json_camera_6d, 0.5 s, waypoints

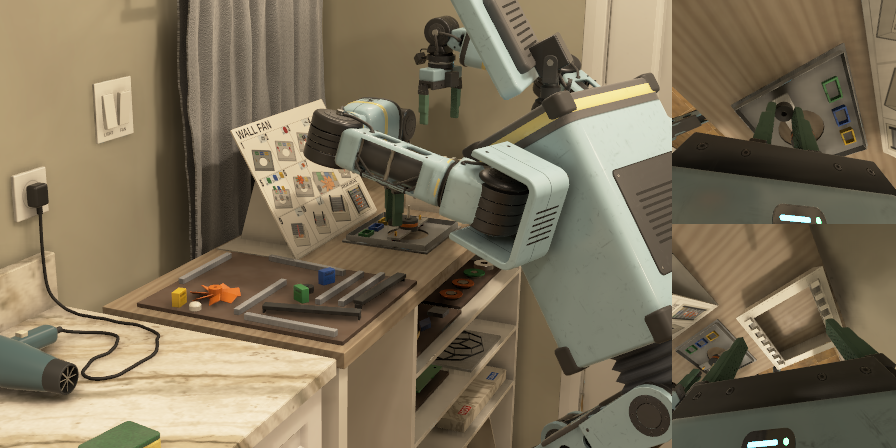R 255 -266 2638, 0 96 28, 69 -20 69, 110. L 126 -12 2321, 0 96 28, -39 -26 88, 24. Base. Camera 706, 0 -96 -28
{"right": {"position": [0.255, -0.266, 2.638], "rotation": [-0.722, -0.197, 0.664, 0.692, -0.203, 0.692], "gripper": 0.110}, "left": {"position": [0.126, -0.012, 2.321], "rotation": [-0.922, 0.113, -0.371, -0.388, -0.259, 0.885], "gripper": 0.024}, "base": [0.000, 0.000, 0.000]}

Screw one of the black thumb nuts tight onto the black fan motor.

{"right": {"position": [0.255, -0.266, 2.638], "rotation": [-0.722, -0.198, 0.663, 0.692, -0.203, 0.693], "gripper": 0.110}, "left": {"position": [0.130, -0.005, 2.327], "rotation": [-0.915, 0.119, -0.385, -0.403, -0.262, 0.877], "gripper": 0.000}, "base": [0.000, 0.000, 0.000]}
